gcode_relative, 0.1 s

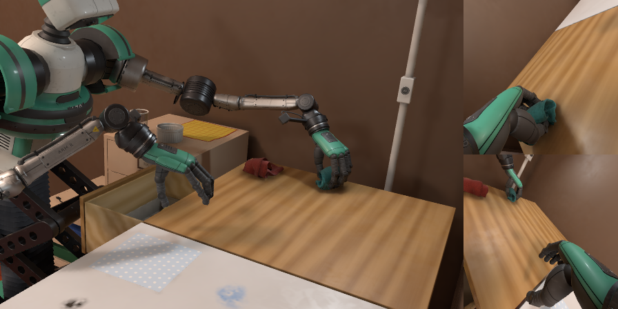R 524 -136 248, 19 8 -98, 91 36 21, 70, tips 15 4 124, 21 89 125, 4 90 125, -12 90 121, -28 92 108. L 772 244 193, 9 -7 -99, -79 61 -12, 17, tips 16 -35 122, 21 -66 125, 4 -67 125, -12 -65 122, -27 -67 109. Base. Camera 892 -984 670, -29 90 -33, 94 33 7

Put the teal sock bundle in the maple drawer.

T2 G91 G1 X0.1 Y0.0 Z0.9 A0.0 B0.0 C0.0 S0.0
T2 M100 (thumb) 0.0 -2.0 -0.5
T2 M100 (index) 0.0 1.4 -0.4
T2 M100 (little) 0.0 1.6 0.0
